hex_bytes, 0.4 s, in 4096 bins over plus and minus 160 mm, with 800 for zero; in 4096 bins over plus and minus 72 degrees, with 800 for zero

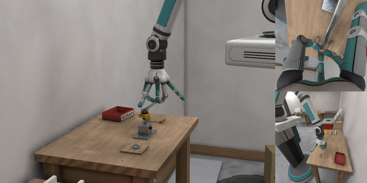R 75 402 1546, -1 100 -3, -52 2 85, 15, tips 0 -15 132, 108 -35 133, 9 13 132, -10 13 132, -110 -36 132. Base. Camera 498, -1 22 98, 100 2 0

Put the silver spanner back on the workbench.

7538E47658007FD80EFF3800800800800800800800800800800800800800800800800800800
